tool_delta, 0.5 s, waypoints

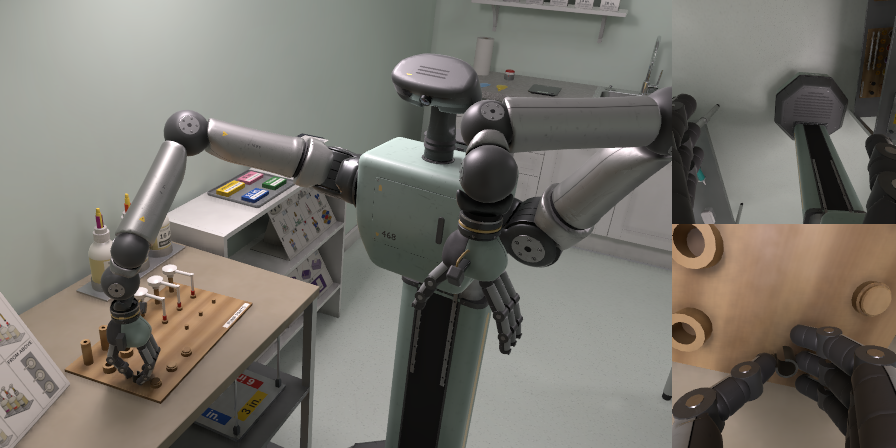R -405 909 1065, 4 100 -1, 100 -4 1, 14, tips 0 -15 144, 23 14 146, 0 16 147, -23 15 146. L 218 520 758, 0 100 0, -83 0 56, 126, tips 0 76 145, 23 -74 147, 0 -74 147, -23 -74 147. Base. Camera 940, 2 44 90, 100 -5 0

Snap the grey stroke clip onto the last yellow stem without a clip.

R527497463501500509486t500504499i500499500m500494498r500498500 L500500500500500500500 B500500500
